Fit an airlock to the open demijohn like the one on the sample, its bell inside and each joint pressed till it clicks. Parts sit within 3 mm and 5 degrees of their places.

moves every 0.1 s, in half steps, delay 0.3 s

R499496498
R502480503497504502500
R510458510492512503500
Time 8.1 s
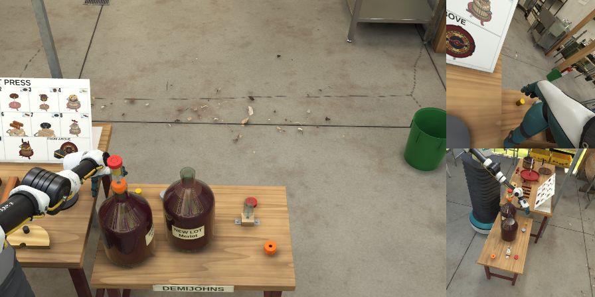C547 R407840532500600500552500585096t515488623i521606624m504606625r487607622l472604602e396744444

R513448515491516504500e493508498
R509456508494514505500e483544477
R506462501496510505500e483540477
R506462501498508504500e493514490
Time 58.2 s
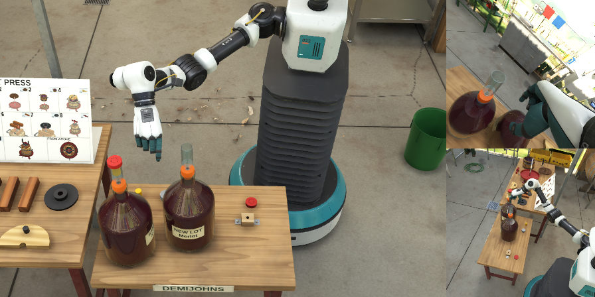C547 R455777510504600492519492402030t515516625i515577626m506544574r490540566l478539560e478768594

R476584562508502497500t500502499i500495499
R478586561509502498500t501509498i501489498m500500498r500500498l501500498
R477588557507504500500t500501500i500499500m500500501r500500501l501500500
R475588553506506501500i500503501m500500501r500500501
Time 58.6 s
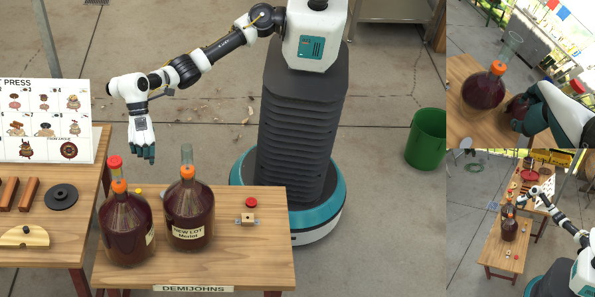C547 R448796522505600497519497402023t515521625i515572626m506544574r490540566l478539560e473778608

R472592550504508502500r500500501l500500501
R472592546502510503500
R470594540501512504500
R468594534499514506500
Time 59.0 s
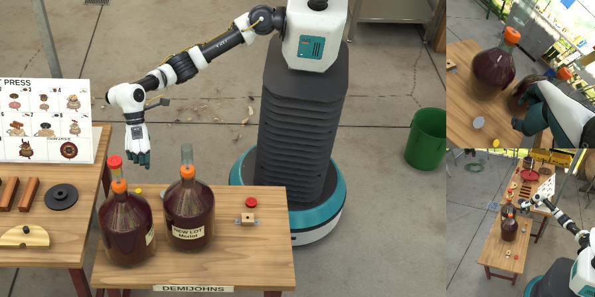C547 R443816534505600502515501401019t515523624i515570625m506544574r490540566l479539560e470785622

R470596530498514504500
R473598525498514504500
R480590517498512504500
R488578511498508504500
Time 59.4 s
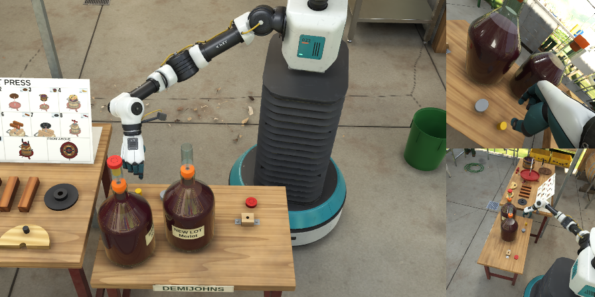C547 R435837542502600502505502400020t515522624i515571626m506544574r490540566l479539560e470790631

R496556508
R501532504498502501500
R501512502
hold
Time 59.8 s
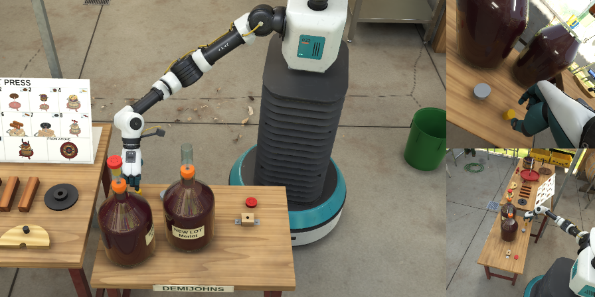C547 R431857545500600501498501400020t515522624i515571626m506544574r490540566l479539560e474796631

hold
R504494502
hold
R503496500
R502502499
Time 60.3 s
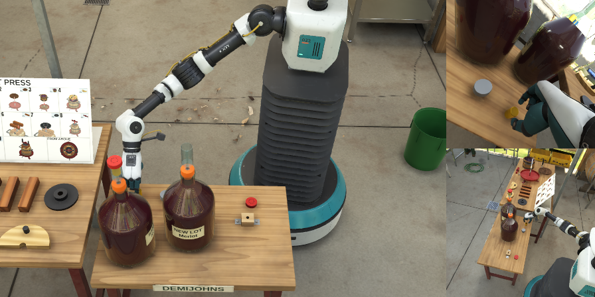C547 R430860545500600500497500400020t515522624i515571626m506544574r490540566l479539560e475797630

R502510499
R502514499
R503514500500498503500t500506500i500494500
R501512502
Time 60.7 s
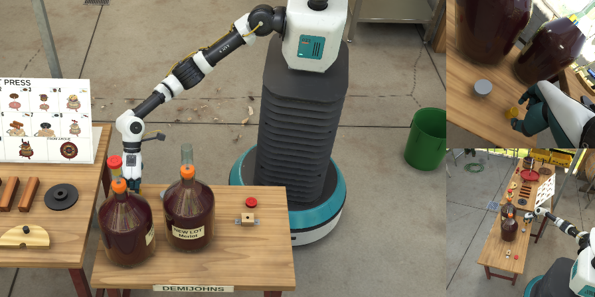C547 R430860545500600500497500400020t515522624i515571626m506544574r490540566l479539560e475797630

R502512503500500500500i500494500
Rt500505500i500493500
R503500500t500504500i500493500
R503496500t500501500i500497499
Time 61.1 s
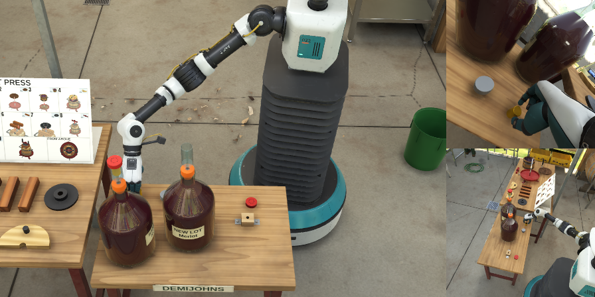C547 R430864545499600500498500400014t515526624i515567626m506544574r490540566l479539560e477799628

Rt500502499i500497498m500500499r500500499l500500499
Rm500500497r500500498l500500498
Rt500504499r500500497
Rm500500497l500500498
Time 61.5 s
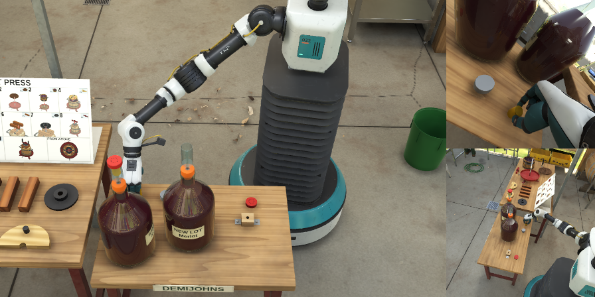C547 R430866545500600500498500400011t515528625i515563626m506544574r490540566l479539560e477799627

hold
R503490500
R503464500
R504432499
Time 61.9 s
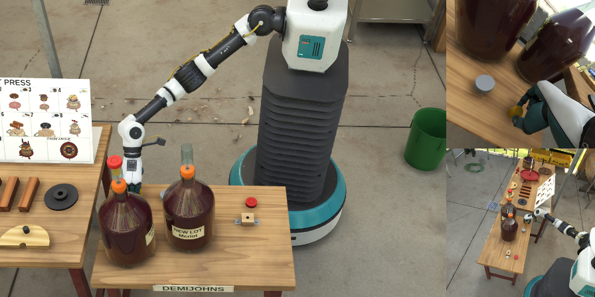C547 R430866545500600500498500400011t515528624i515563625m506544571r490540564l479539558e477799627

R510406493500498500500
R517394483500496500500
R523392473503496500500
R526394471503496500500
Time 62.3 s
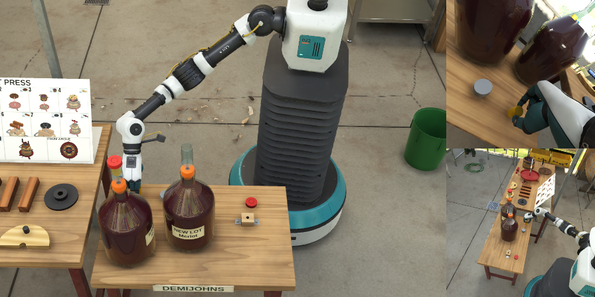C547 R430859544500600500498500400011t515528624i515563625m507544571r490540563l478539557e475797630

R529394469
R529396469500496500500
R532394466
R535394467500496500500
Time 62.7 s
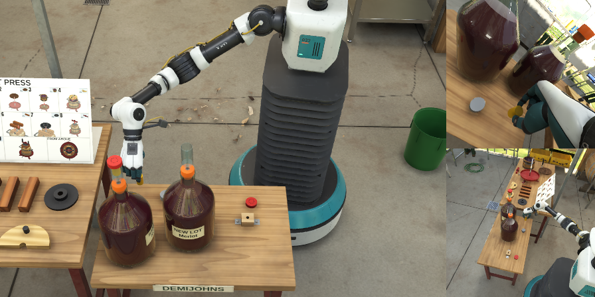C547 R435837539499600501501501400011t514528624i515563625m507544571r490540563l478539557e471791630

R535398467
R533396468499496498500
R533396471
R534396472500498500500
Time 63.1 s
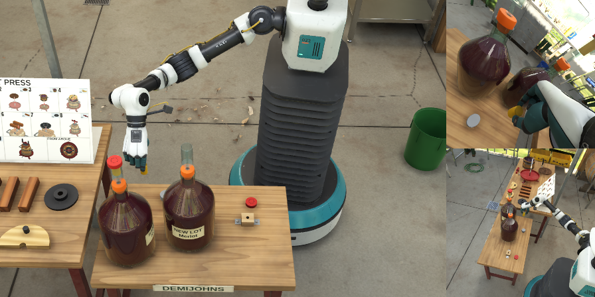C547 R441815532499600502503502400011t514528624i515563625m507544571r490540563l478539557e470786624

R535396474500498500500
R537394476
R539396476
R542398476
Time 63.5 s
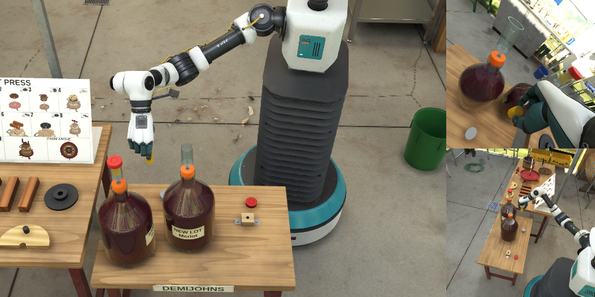C547 R448794525500600501505501400011t514528624i515563625m507544571r490540563l478539557e471780613

R547402473
R555406470
R566418461501498502500
R574436458
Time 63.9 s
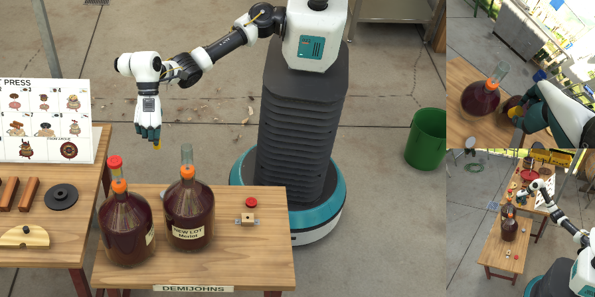C547 R456772520500600501506501400011t514528624i515563625m507544571r490540563l478539557e474771600

R576464454500498500500
R566492459498496501500
R541512475
R518516491
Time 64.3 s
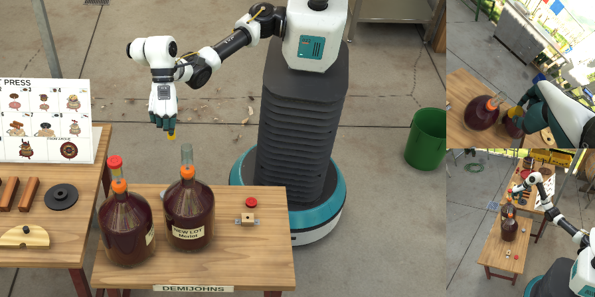C547 R469755512499600502507502400011t514528624i515563625m507544571r490540563l478539557e483761587

R504510502499500498500
hold
hold
hold
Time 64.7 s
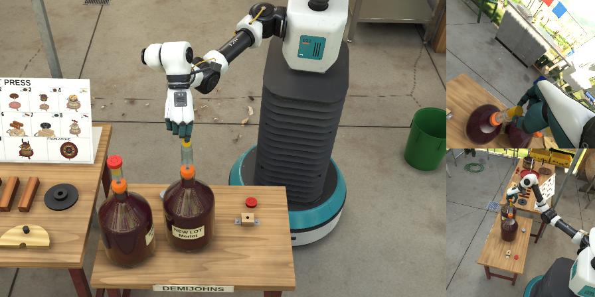C547 R478757505499600502508502400011t514528624i515563625m507544571r490540563l478539557e488762582

hold
R501502502502500499500
R500508503503500498500
R500512503
R501512502
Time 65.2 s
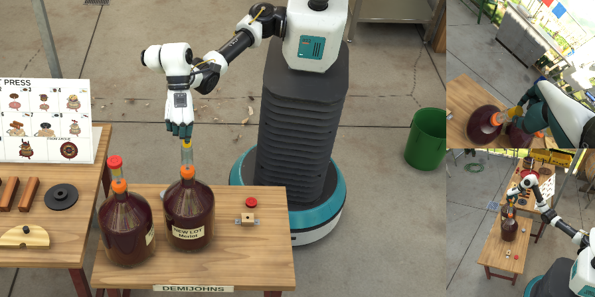C547 R479757505500600501508501400011t514528624i515563625m507544571r490540563l478539557e488763582

R504512502
R504514502
R502514503
R501514502
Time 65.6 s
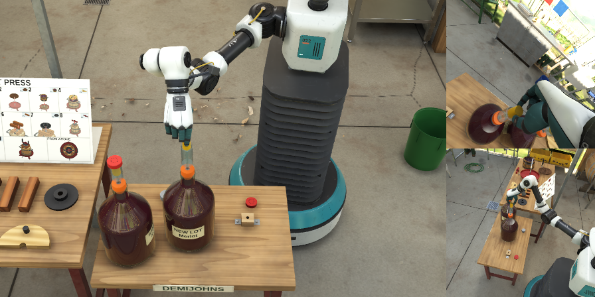C547 R478760505501600503508503400011t514528624i515563625m507544571r490540563l478539557e488764583

R503508500
R504504502
R504500502
Rt501502500i500498500r500501499
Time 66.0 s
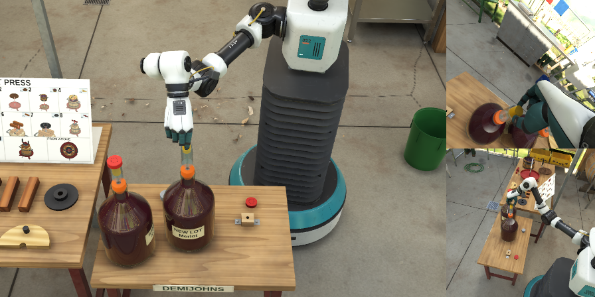C547 R478764506501600503508503400011t514528624i515563625m507544571r490540563l478539557e487767584

Rt500501500i500499500r500501500
R502492503t500499500i500501500r500499500
R502490503t500497500i500503500r500499501
R504488502t500495500i500505500
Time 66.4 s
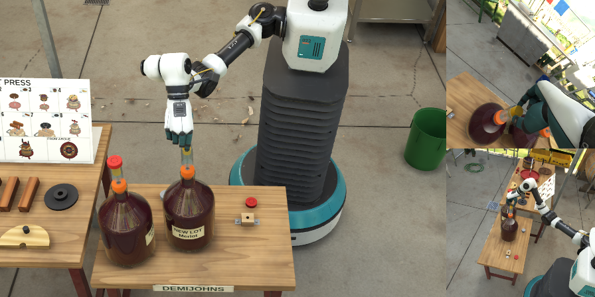C547 R478765506501600503508503400011t515528624i515563625m507544571r490540563l478539557e487768584

R503486500t500494500i500507500m500500502r500500501l500500501
R503484500t501497500r500500502l500500502
Rm500500502
Rm500500502
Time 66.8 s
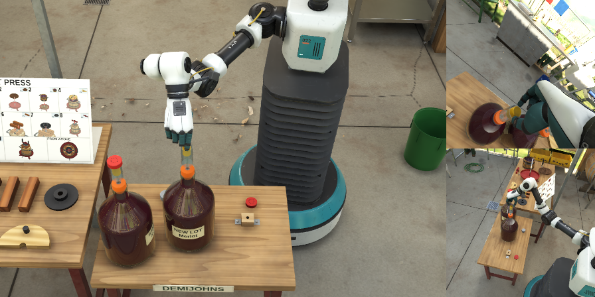C547 R478764506501600503508503400015t515525625i515566625m507544571r490540563l478539557e487767584

R502496503r500501501l501500501
hold
R507496502500498503500t500495500i500505500
R532494504498494504500t500491500i500509500
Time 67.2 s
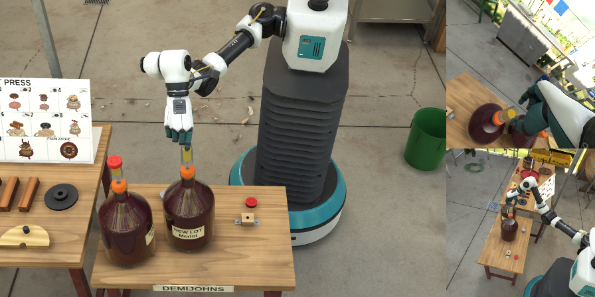C547 R478762505501600503508503400021t515522625i515571625m507544573r490540565l478539559e488766583

R561496505495488506500
R583512511494484509500
R591532515494482509500
R584552520498482507500
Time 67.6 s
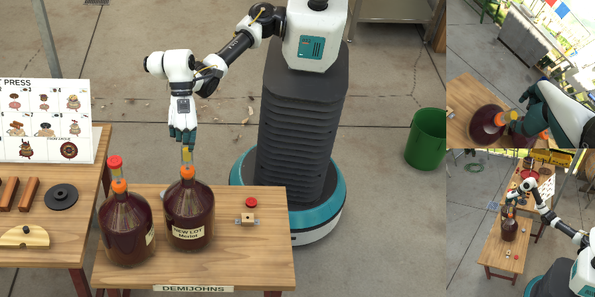C547 R482762506499600501511502401029t515517625i515578626m507544574r490540566l479539559e488767583

R573566525499482506500
R560576528501484504500
R553582528500486503500
R547586530500488503500
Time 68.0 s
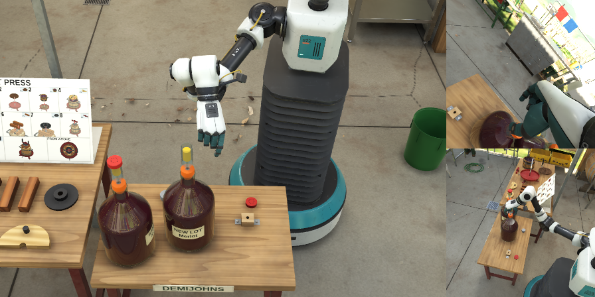C547 R500771509492600497524499403034t515513625i515580625m507544574r490540566l479539559e494779583

R543588531501488502500
R538588532501488502500
R536590533500490500500
R535590531500490500500
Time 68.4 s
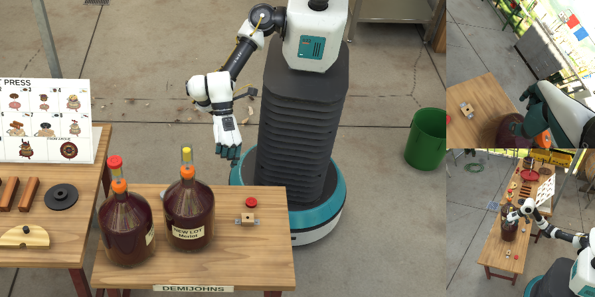C547 R510790515490599496534500406034t515513625i515580625m507544574r490540566l479539559e497795591

R534590532500488500500
R534590532500488500500
R532590533498490501500
R532592533498490501500
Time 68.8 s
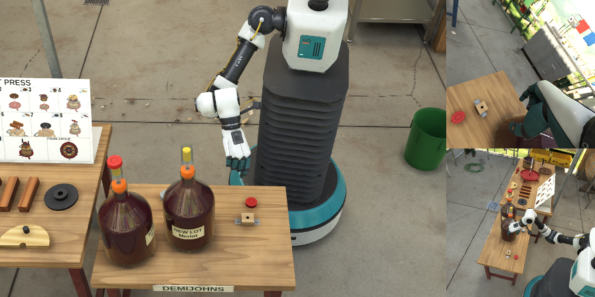C547 R518810522490599496542500409034t515513625i515580625m507544574r490540566l479539559e501809603

R532588533498490501500
R532590533500490503500
R532592533500490503500
R531592532498490501500
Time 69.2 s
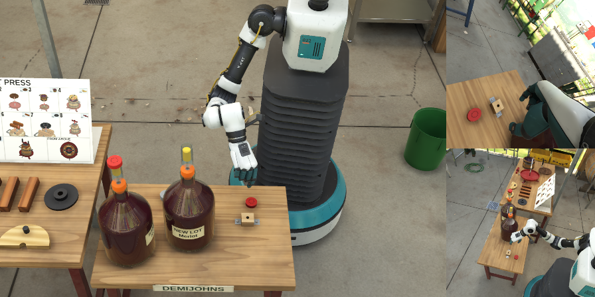C547 R524830529490599494549500413034t515513625i515580625m507544574r490540566l479539559e506819617

R527592530498492501500
R519586523498494501500
R512572513501496502500
R505548506
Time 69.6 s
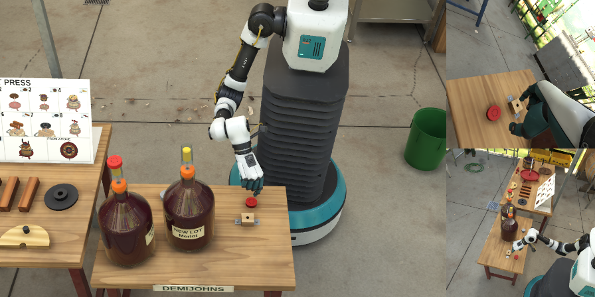C547 R530851536489599492555500417034t515513625i515580625m507544574r490540566l479539559e513826630

R502528503
R501512502
hold
hold
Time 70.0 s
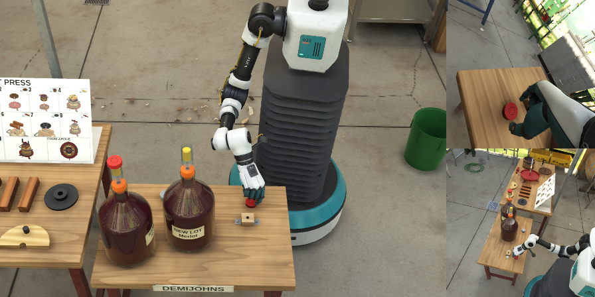C547 R532865538488599493557501418034t515513625i515580625m507544574r490540566l479539559e519829637

hold
R503496500
R503498500
R504506499497500500500
R504514499t500507500i500495500
R504518499
R503518500i500495500
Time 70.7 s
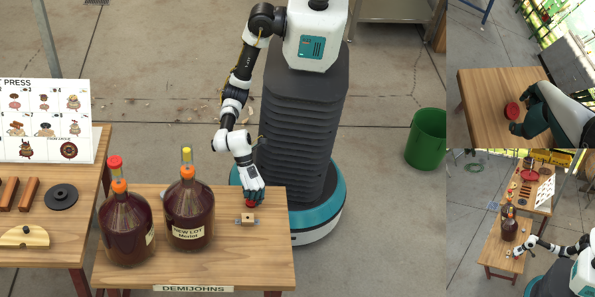C547 R532866538488599493557501418034t515513625i515580625m507544574r490540566l479539559e519829637

R501512502t500505500i500495500
Rt500504500i500495500
Rt500500499i500499500
Rt500504499i500496499r500500499l500500499
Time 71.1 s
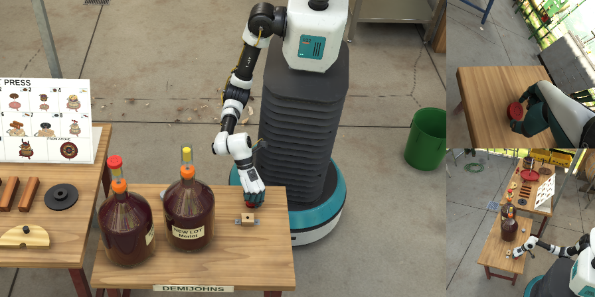C547 R533870538488599492557500418025t515520625i515576625m507544574r490540566l479539559e521829638

Rt500507499i500493499m500500497r500500497l500500497
Rt500507499
Rt501508499i501493499m500500497r500500497
Ri501492499m500500497r500500497l500500498
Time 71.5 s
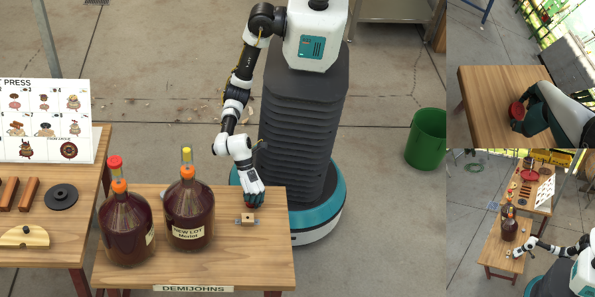C547 R533871538488599492557500418024t515520624i515574626m507544574r490540566l479539559e521829638

Rm500500497l500501498
Rt500508499m500500497r500500497l501501498
Rm500500497r500500497l500501498
R500496500
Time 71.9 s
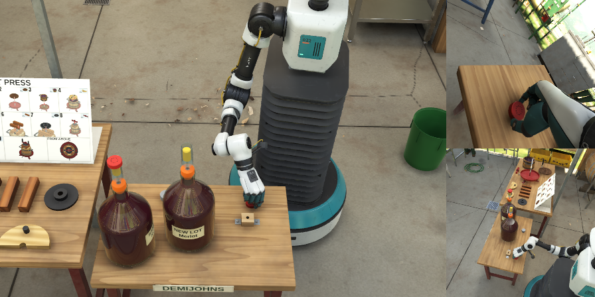C547 R533871538488599492557500418023t515521624i515573625m507544570r491540562l479539556e521829638

Rm500500497r499501498l500501498
R502498499
hold
Rr500502499
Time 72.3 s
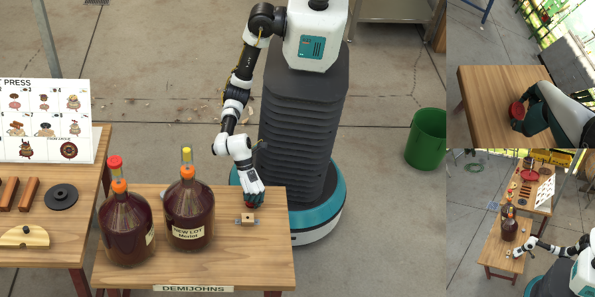C547 R533871538488599492557500418022t515521625i515573626m507544566r491540559l479541553e521829638

R501480502
R500452500
R495424494
R489406486
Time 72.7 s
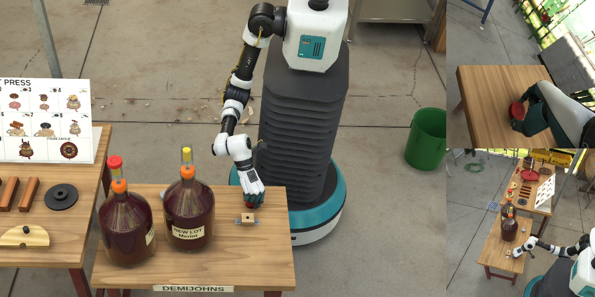C547 R533871538488599492557500418022t515521625i515573626m507544564r490542557l479541552e521829638

R485396476499500498500
R480398473497502500500
R476398471
R473400470
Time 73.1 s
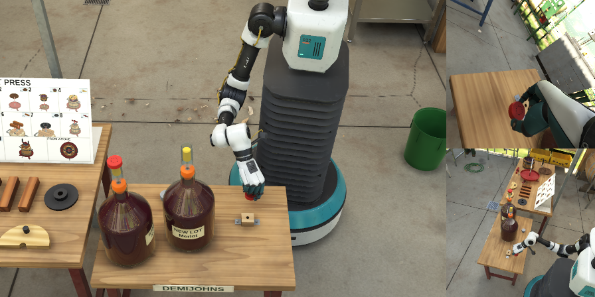C547 R531854535488599491557499418022t515521625i515573626m507544564r490543557l479541552e517828634

R472400469500502500500
R471402467
R469402468501502502500
R469402468
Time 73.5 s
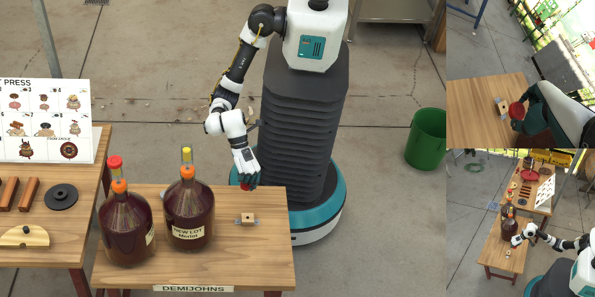C547 R525833529488599490556498417022t515521625i515573626m507544564r490543557l479541552e508822622

R470400470500502500500
R470402470
R472400469500504500500
R473402470
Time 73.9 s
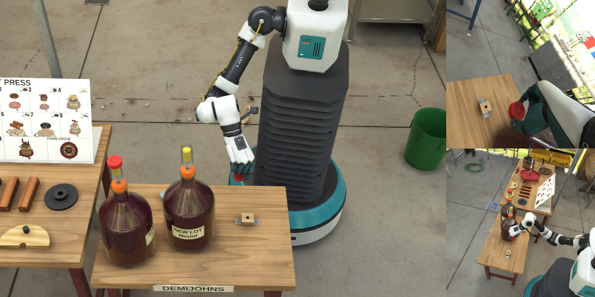C547 R518813521488599491555499416022t515521625i515573626m507544564r490543557l479541552e502812608

R473400470498502501500
R471398471498502501500
R470402473500504500500
R465400473
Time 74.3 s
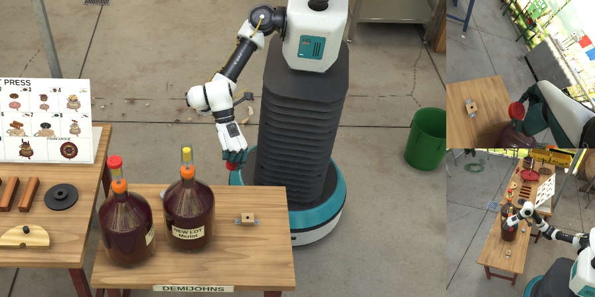C547 R512792514488599491553499415022t515521625i515573626m507544564r490543557l479541552e498799594

R459404478498504501500
R449408481
R436424487
R418442493500502503500
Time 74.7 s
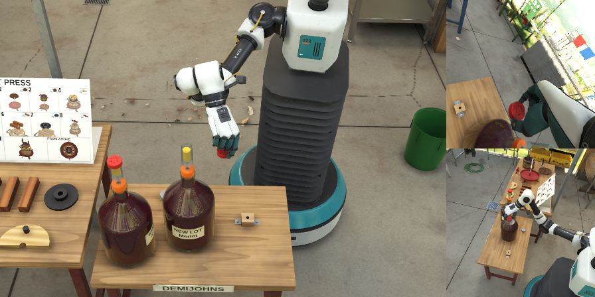C547 R504771508488599491551499414022t515521625i515573626m507544564r490543557l479541552e496783583

R414470501501504502500
R419498508500504500500
R444516509
R475522506
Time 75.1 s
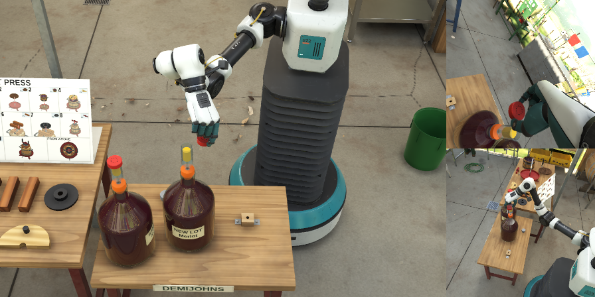C547 R488757505487599492550499413022t515521625i515573626m507544564r490543557l479541552e492767580

R497516502
hold
hold
R502496503
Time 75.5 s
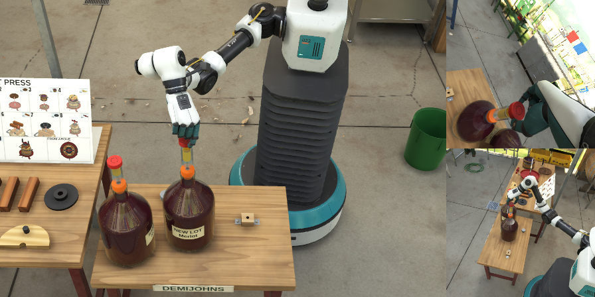C547 R478761506488599492549499413022t515521625i515573626m507544564r490543557l479541552e487764584

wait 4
R504496502
hold
hold
R504496502
hold
hold
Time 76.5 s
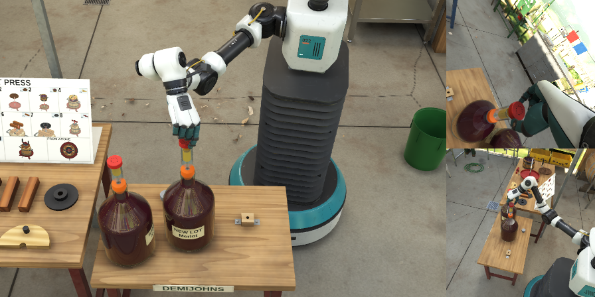C547 R478761506488599492549499413022t515521625i515573626m507544564r490543557l479541552e486765584

R504500502
R504506502
R504508502
R502508503
R502506503
R502504503
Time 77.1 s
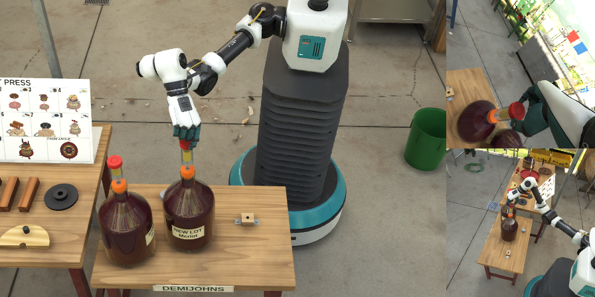C547 R479763506488599492549499413022t515521625i515573626m507544564r490543557l479541552e487766584

R501504502
R503508500
R504510502
R502508503t501505499i501494499
